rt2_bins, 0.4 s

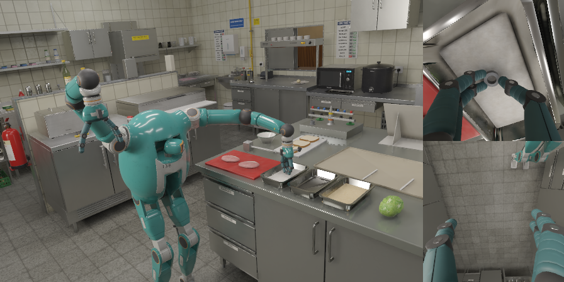R 386 -456 442, 0 0 -100, 0 100 0, 126, tips 0 -75 146, 12 74 147, -12 74 147. L 540 477 35, 0 0 -100, 87 -49 0, 19, tips 0 17 145, 12 -20 147, -12 -18 146. Base. Camera 1518 -891 792, -72 62 -32, 67 74 -9

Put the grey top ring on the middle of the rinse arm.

0 128 128 128 128 128 128 0 128 128 128 128 128 128 128 128 128 128 128 160 128 128 128 246 128 128 128 128 128 128 128 129 128 128 128 128
